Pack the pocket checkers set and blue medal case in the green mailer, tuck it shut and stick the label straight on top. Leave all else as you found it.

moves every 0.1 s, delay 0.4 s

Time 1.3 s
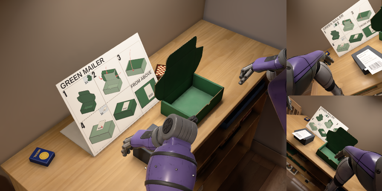C543 R599701480500600500416500555096t515488623i521606624m504606625r487607622e683690480 L503711413500600500584500445096t515512623i521394624m504394625r487393622e514692330

hold
R500498500 L500498500
R500493500e502492499 L500492500e500503505
R501485499e503483497 L500485500e501502507
R501479499e504476496 L501480499e502497508
R500477500e504473495 L501476499e503493508
R500479500e504475496 L500479500500500501500e503491506
R500480500500500501500e504476496 L500480501e503489505
R500480500e504475496 L500480500e503487504
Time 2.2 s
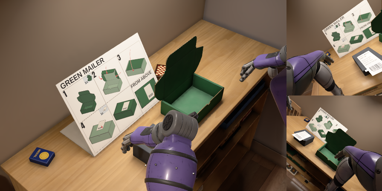C543 R599696480500600500416500555096t515488623i521606624m504606625r487607622e684686479 L502707413500600500584500445096t515512623i521394624m504394625r487393622e514692332

R500478500e504474496 L500479500e503485504
R500480500e503475496 L500480500e503486504
R500481500e503476497 L500480500e503486504
R500479500e503474496 L500479500e503485504
R500479500e503473496 L500479500e503485504
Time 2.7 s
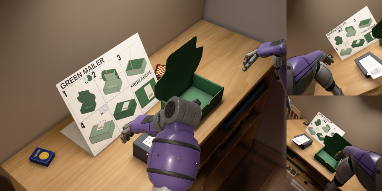C543 R599684480499600500416499555096t515488623i521606624m504606625r487607622e686672477 L503695413499600500584501445096t515512623i521394624m504394625r487393622e516687335

R500478500e503473496 L500479500e503485504
R500479500e503473496 L500479500e504485504
R500479500e503471495 L499479500e504485505
R500481501e504472495 L500481501e504487505
R499484501e503474496 L500485501e505490504
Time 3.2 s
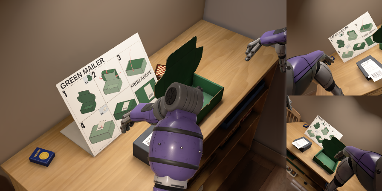C543 R599673480499600500416499555096t515488623i521606624m504606625r487607622e688659475 L503684413499600500584501445096t515512623i521394624m504394625r487393622e517679337

R499493500500500499500e502483498 L500494500500500499500e504498504
Re501492499 L499499500e502503504
R500501500
L500499500
hold
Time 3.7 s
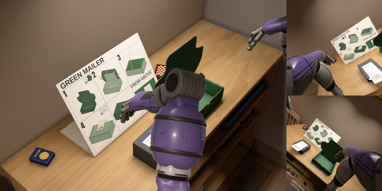C543 R599663480500600500416499555096t515488623i521606624m504606625r487607622e689644473 L503674413499600500584501445096t515512623i521394624m504394625r487393622e520672340

hold
R500499501
R501500503499500501500
R502501506498500502500
R503502510497500503500e503512502
R504504514497500503500e503517503
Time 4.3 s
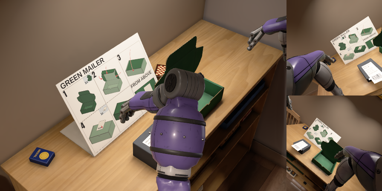C543 R599664480500600500416500555096t515488623i521606624m504606625r487607622e690642472 L503675413500600500584500445096t515512623i521394624m504394625r487393622e520673341

R504507517496499504500e501526506
R501510518495497505500e496532509
R496512517494495505500e493533510
R490516515494492504500e487535512
R483518512495490504500e478536514
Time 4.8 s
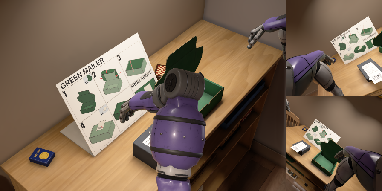C543 R600665484497600497416499555096t515488623i521606624m504606625r487607622e691648474 L502675413500600500584500445096t515512623i521394624m504394625r487393622e520673341

R475518507496488504500e470534514
R467516500497485503500e464529514
R461511494499483502500e458522513
R456508489502482501500e452514512
R454505484504481500500e450506510
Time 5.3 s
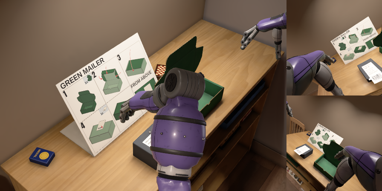C543 R596672492489598485411497545096t515488623i521606624m504606625r487607622e685666479 L502674413500600500584500445096t515512623i521394624m504394625r487393622e520672340

R456500481506481499500e452499507
R458497479508482499500e454492505
R462494479509484499500e459489502
R468493480509486499500e465487500
R475493483508488499500e470488498
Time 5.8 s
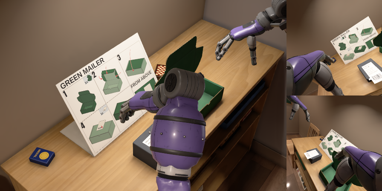C543 R575678488492598481401495515096t515488623i521606624m504606625r487607622e661677486 L502675413500600500584500445096t515512623i521394624m504394625r487393622e520673341

R482495486507491499500e478489498
R487495490505494499500e485492498
R493497495e492495499
R498499499501499500500
R500500500
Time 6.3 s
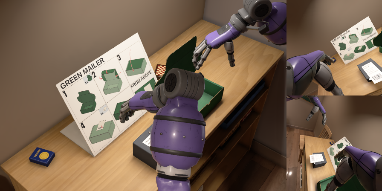C543 R557675478499600495401498486096t515488623i521606624m504606625r487607622e640671487 L502675413500600500584500445096t515512623i521394624m504394625r487393622e520673341

hold
hold
B501501499
B504504495
B510509487
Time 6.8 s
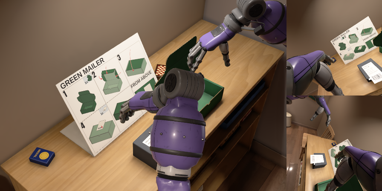C543 R554674476500600500402500480096t515488623i521606624m504606625r487607622e636669486 L503675413500600500584500445096t515512623i521394624m504394625r487393622e520673341

B517515479
B524520471
B531525464
B535529458
B539532454
B541534451
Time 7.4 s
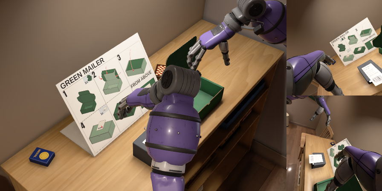C543 R553674478500600500401500483096t515488623i521606624m504606625r487607622e635669485 L500674417500600500582500442096t515512623i521394624m504394625r487393622e515673344

B543535449
B542534449
B543534449
B540532452
B537530456
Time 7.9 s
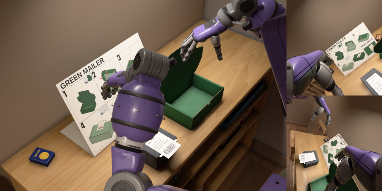C543 R548674488500600500400500499096t515488623i521606624m504606625r487607622e631669483 L486674436500600500572500430096t515512623i521394624m504394625r487393622e489673361

B532526462
B527522468
B521518474
B515513481
B508507490
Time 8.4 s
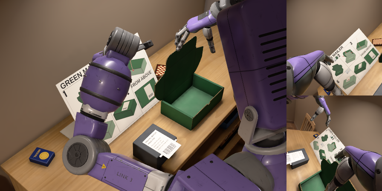C543 R544674501500600500401500517096t515488623i521606624m504606625r487607622e625669481 L474675461500600500558500419096t515512623i521394624m504394625r487393622e465673386

hold
hold
hold
hold
hold
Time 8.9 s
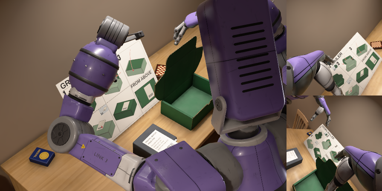C543 R543674507500600500403500525096t515488623i521606624m504606625r487607622e622669480 L470675473500600500551500414096t515512623i521394624m504394625r487393622e454673400

hold
hold
L480498492500508500500t500498501i500502501m500503500r500503500e486494479
L460497483500516500500t500492501i500508501m500508500r500508500e477495463
L449496478500520500500t500489501i500511501m500512500r500512500e478499459
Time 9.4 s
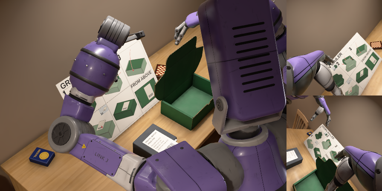C543 R544674507500600500403500525096t515488623i521606624m504606625r487607622e622669480 L470675473500600500551500414096t515512623i521394624m504394625r487393622e455673400

L449496479500520500500t500493500i500511500m500511500r500511500
L451496480500520500500t500495500i500504500m500505500r500505500
L452497480500520500500t500496500i500501500m500501500r500503500
L449496479501520500500t500488501i500505501m500503500
L450496480501520500500t500496500i500502500m500501500
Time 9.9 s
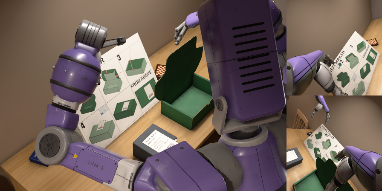C543 R543674507500600500403500525096t515488623i521606624m504606625r487607622e622669480 L457674467500600500534500406087t515504624i521403626m504402625r488401622e448671388

L453498481500519500500t500501500m500501500
L455501482500520501500
L461508484500519501500
L467516486500517501500
L476526490499510501500
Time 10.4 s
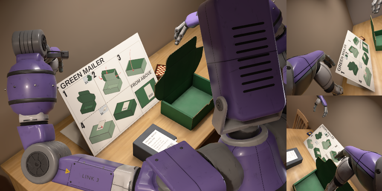C543 R544674507500600500403500525096t515488623i521606624m504606625r487607622e622669480 L431672456500600500498500400069t515493625i521411626m504409625r488408622e444670378

L483534493
L491542496
L496549498
L499553500
L499553500
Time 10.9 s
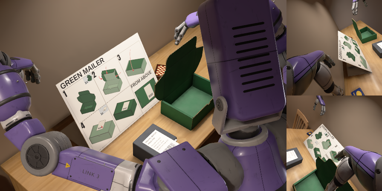C543 R544674507500600500403500525096t515488623i521606624m504606625r487607622e622669480 L412678449501600500469500405074t515497625i521409626m504409625r488408622e444665380

L500552500
L500554500
L500553500
L500553500
L500554500
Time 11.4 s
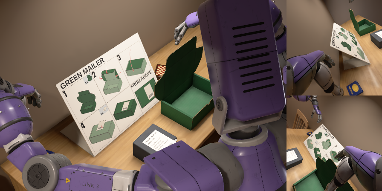C543 R544674507500600500403500525096t515488623i521606624m504606625r487607622e622669480 L410703448500600500469500405074t515497625i521409626m504409625r488408622e444679374

L500549500
L501533500
L500510500
L500500500
hold
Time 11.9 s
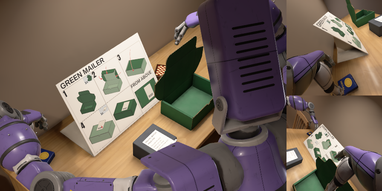C543 R544674507500600500403500525096t515488623i521606624m504606625r487607622e622669480 L410731448500600500469500405074t515497625i521409626m504409625r488408622e446692371

L500502500
L500512499
L499522498500501500500
L499525498
L500523499
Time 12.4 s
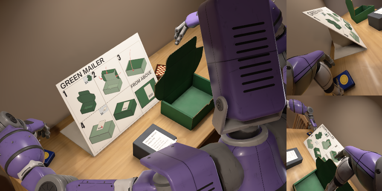C543 R544674507500600500403500525096t515488623i521606624m504606625r487607622e622669480 L410739447500600500469500405074t515497625i521409626m504409625r488408622e448695372

L500519500
L500515500
L500508500
L500503500
hold
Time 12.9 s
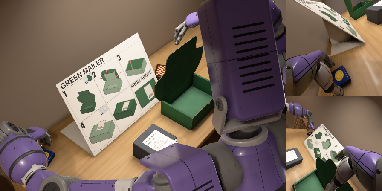C543 R544674507500600500403500525096t515488623i521606624m504606625r487607622e622669480 L410750447500600500468500405074t515497625i521409626m504409625r488408622e449698373

Lt500498500i500502500m500503500r500503500
Lt500492500i500508500m500508500r500508500
Lt500489500i500511500m500512500r500512500
Lt500489500i500511500m500512500r500511500
Lt500498500i500501500m500501500r500505500
Lt500492499i500503499m500501499r500503500
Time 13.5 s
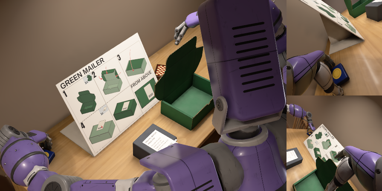C543 R544674507500600500403500525096t515488623i521606624m504606625r487607622e622669480 L409753447500600500468500405073t515497625i521410625m504409625r488409622e450699374

Lt501482498i500507499m500502499
Lt501479497i500511499m500505499r500503499
Lm500505499r500504499
Lt500479496i500514498m500508499
Lm500508499
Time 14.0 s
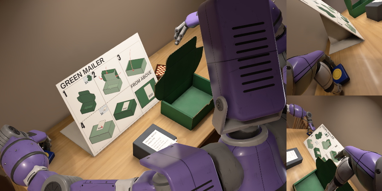C543 R544674507500600500403500525096t515488623i521606624m504606625r487607622e622669480 L409753447500600500468500405054t516488625i521419625m504419625r488421622e450699374

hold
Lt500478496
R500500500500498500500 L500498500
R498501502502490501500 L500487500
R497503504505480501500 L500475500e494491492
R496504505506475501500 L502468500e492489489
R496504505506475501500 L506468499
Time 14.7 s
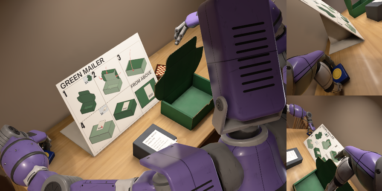C543 R544674507500600500403500525096t515488623i521606624m504606625r487607622e622669480 L409753447500600500468500405051t516486624i521421625m504421625r487421621e450699374

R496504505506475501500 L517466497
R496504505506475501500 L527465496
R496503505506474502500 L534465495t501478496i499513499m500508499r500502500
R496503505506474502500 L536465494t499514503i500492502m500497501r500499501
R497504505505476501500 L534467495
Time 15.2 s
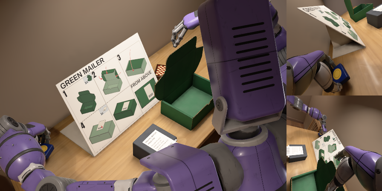C543 R542675509497600507400498492096t515488623i521606624m504606625r487607622e618670481 L411741447500600500468500405051t515486624i522421625m504420625r487423621e447696370

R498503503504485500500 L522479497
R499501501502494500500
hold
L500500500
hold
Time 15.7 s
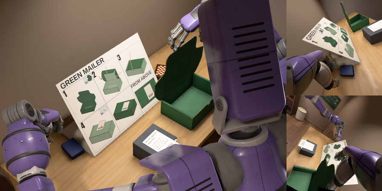C543 R540677512489598514415498448096t515488623i521606624m504606625r487607622e610670482 L427723444499600500468499405037t515477624i521426625m504425625r487424622e445694358

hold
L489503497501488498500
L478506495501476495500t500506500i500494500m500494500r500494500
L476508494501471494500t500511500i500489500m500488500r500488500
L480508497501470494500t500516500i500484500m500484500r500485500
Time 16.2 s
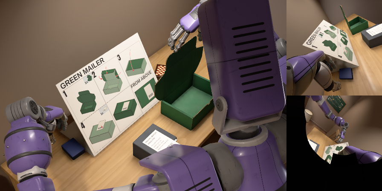C543 R539677512488598515418499443096t515488623i521606624m504606625r487607622e609670482 L429721444500600500468500405044t515483625i521424626m504424625r487423622e445693357

L491508503501471495500t500517500i500485500m500483500r500483500
L501508510502470495500t500514499i500490500m500487500
L515508518502470494500i500493500r500492499
L526509523501471494500
L533510527501471494500r500498500
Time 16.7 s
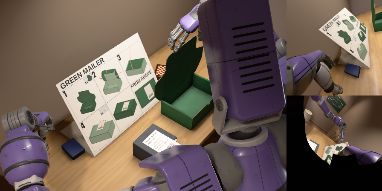C543 R539677512488598516417499444096t515488623i521606624m504606625r487607622e609670482 L420724442508600503511502401072t515496625i521409626m504409625r487409622e445694352

L533514526501472495500
L522527518501482497500
L512538510
L504529503
L501511500
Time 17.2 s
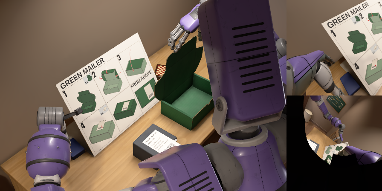C543 R539677512488598515417499444096t515488623i521606624m504606625r487607622e609670482 L432729454515598512560501420093t515507624i521400626m504399625r487398622e448700355

hold
hold
L500511500
L500522500
L500527500
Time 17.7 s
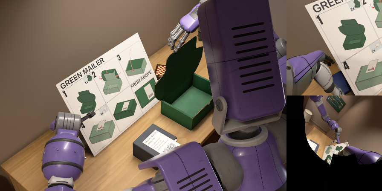C543 R539677512488598516417499444096t515488623i521606624m504606625r487607622e609670482 L436740457515598514569500427093t515507624i521400626m504399625r487398622e452707358

L499524500
L500520500
L500515500
L500509500
hold
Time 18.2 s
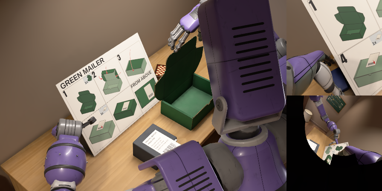C543 R539677512488598515417499444096t515488623i521606624m504606625r487607622e609670482 L436749457515598514568500427093t515507624i521400626m504399625r487398622e453710358

hold
Lt500495500i500501499m500503500r500502500
Lt500490500i500507499m500508500r500508500
Lt500487500i500511499m500512500r500512500
Lt500494500i500512500m500512500r500511500
Lt500494500i500506500m500505500r500505500
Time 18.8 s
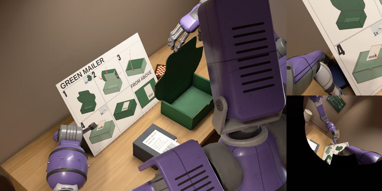C543 R539677512488598516417499444096t515488623i521606624m504606625r487607622e609670482 L436754457515598514568500427092t515507624i521400626m504399625r487398622e455712358

Lt500491501m500499500r500505500
Lt501478500i500507501m500501500
Lt501469497i500513500m500505499r500503500
Lt501468496i499517500m500508499r500504500
Lt501469496
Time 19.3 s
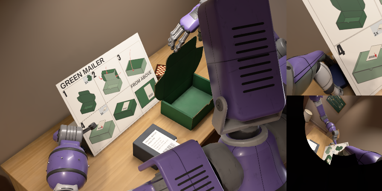C543 R539677512488598515417499444096t515488623i521606624m504606625r487607622e609670482 L436754457515598514568500427072t515498624i521411625m504411625r487411622e455712358

Lt500470496
Lt500471496r501505500
Lt500472497
L500498499t499473497i500516500
L499487498
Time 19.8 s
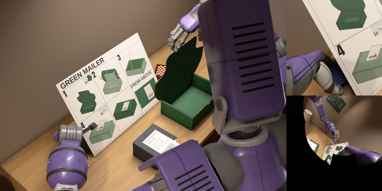C543 R539677512488598515417499444096t515488623i521606624m504606625r487607622e609670482 L436754457515598514568500427069t516494625i521410625m504410625r487410622e455712358

L497475496t499474497i500515500m501507500e491488496
L496467491e489483491
L497467484
L497465477t500475498
L500466473500500499500
L506462478
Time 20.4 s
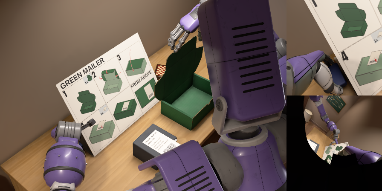C543 R539677512488598515417499444096t515488623i521606624m504606625r487607622e609670482 L435747456515598514569500427070t515494625i521410625m504409625r488410622e453710357

L514458485
L519454491t500472497i500515500
L522452493
L523450494t500471496i500516499m500508499
L521453494
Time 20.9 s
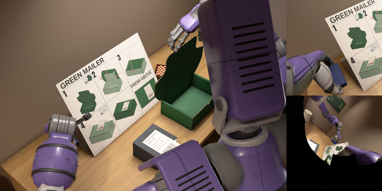C543 R539677512488598515417499444096t515488623i521606624m504606625r487607622e609670482 L436728445515598515569500427070t515495625i521410625m504410625r488410622e448700347

L514470497
Lt500472497i499515500m500507500
Lt500474497i499514500
Lt500476498i500513500m500506500r500504500
Lt500478498i500512500
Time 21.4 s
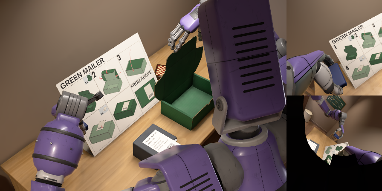C543 R539677512488598515417499444096t515488623i521606624m504606625r487607622e609670482 L447704441515598515569501428069t515495624i521410625m504410625r488410622e445693349

Lm500505499 B500499501
B500496503
B500493505
B500491507
B500488509
B500485511
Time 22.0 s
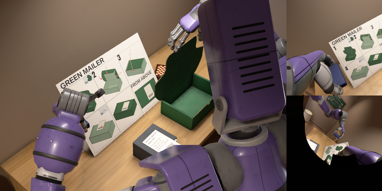C543 R539677512488598516417499444096t515488623i521606624m504606625r487607622e609670483 L447703441515598514569500427070t515495624i521410625m504410625r487410622e445692351

Lt500479499 B500483513
L501499500 B501481514
Li500511500 B501478517
Lt500477498i500512500 B500476518
Lt500475498i500513500m500506500 B500474520
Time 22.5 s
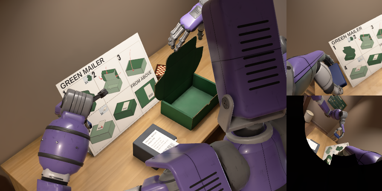C543 R540677514488598515419499441096t515488623i521606624m504606625r487607622e610670486 L450703440515598515571500429070t515495624i521410625m504410625r487410622e450692350

Lt501474498i499514500 B501472521
B501469523
B501468524
Li500514500 B501466526
B501465527
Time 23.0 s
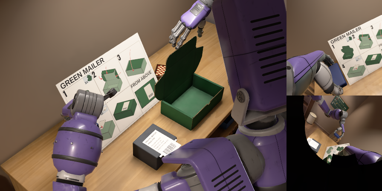C543 R540677518487598514423499436096t515488623i521606624m504606625r487607622e613670495 L455703439514598516575500434070t515495624i521410625m504410625r487410622e461692349

B501463528
B501462529
B501462529
B501460531
B501459531
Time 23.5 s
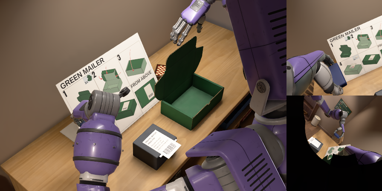C543 R541677525486598513429499430096t515488623i521606624m504606625r487607622e615670508 L463703438513598517581500441070t515494624i521410625m504410625r487410622e477692349

B501459531
B501459531
B502458532
B502459531
B501459531
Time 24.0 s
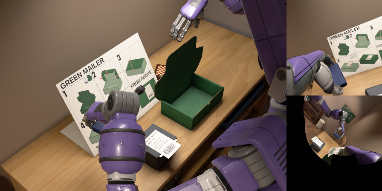C543 R541677532484598512437499422096t515488623i521606624m504606625r487607622e616670524 L473703438511598518587500450070t515494624i521410625m504410625r487410622e497692350

B501459531
B501459531
B501460530
B501462528
B501463528
